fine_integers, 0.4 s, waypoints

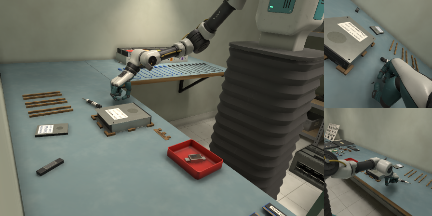R 408 -469 816, 5 5 -100, 100 -6 4, 3, tips 18 34 106, 18 60 107, 6 43 74, -10 40 66, -21 39 59. Base. Camera 968 363 1226, -65 -65 -40, -73 67 9
40789,-46921,81625,-22802,-21513,-1100,273,1781,3395,10632,1815,6014,10748,639,4321,7361,-951,4007,6586,-2129,3902,5933,0,0,0

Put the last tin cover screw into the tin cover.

41006,-46960,81090,-16270,-26214,-1270,271,1786,3394,10641,1813,5998,10737,634,4334,7317,-956,4007,6548,-2108,3891,5848,24,41,-12
